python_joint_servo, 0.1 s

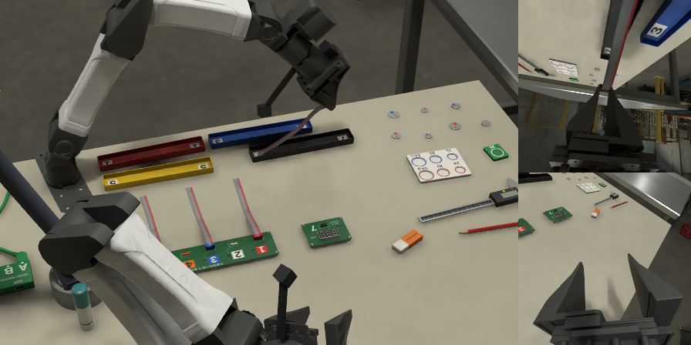R joints -52 -36 163 20 30 98, 297 -328 118, 85 32 -42, 50 -76 43, 75. L joints 18 32 75 31 95 5, 581 145 106, 66 -13 -74, 19 98 0, 16. Camera -168 -1044 1149, 33 67 -66, 89 -45 -1
right.servo_j([-0.908, -0.620, 2.847, 0.349, 0.526, 1.715])
right.gripper.move(0.075)
left.servo_j([0.307, 0.558, 1.306, 0.538, 1.651, 0.081])
left.gripper.move(0.016)

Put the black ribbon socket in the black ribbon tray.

left.servo_j([0.298, 0.643, 1.292, 0.476, 1.647, 0.078])
left.gripper.move(0.006)
